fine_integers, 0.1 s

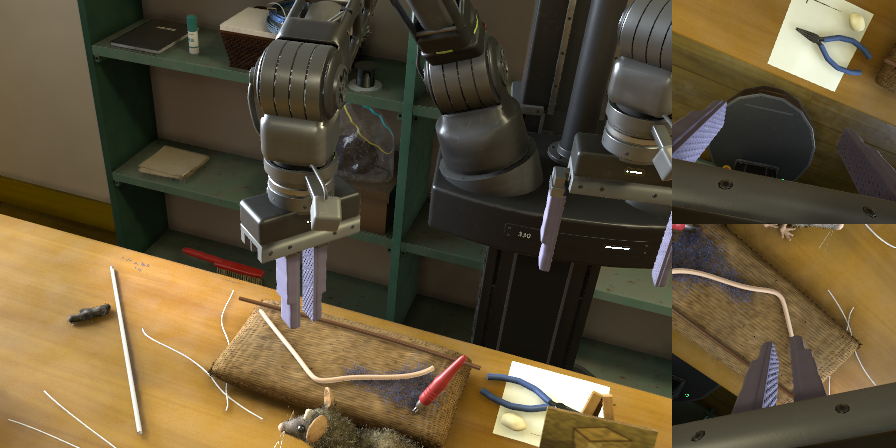R 567 -335 1001, 0 0 -100, 68 -73 0, 15. L 462 -22 1041, 0 0 -100, 0 -100 0, 110. Camera 1168 -187 1526, -82 -15 -56, -20 98 3
56727,-33549,100104,-29235,-11493,-79,1453,46239,-2210,104113,-31404,13,12,11000

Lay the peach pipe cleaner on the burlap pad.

54147,-32862,103711,-29217,-11488,-24,5053,46202,-2189,104133,-31416,12,-13,11000
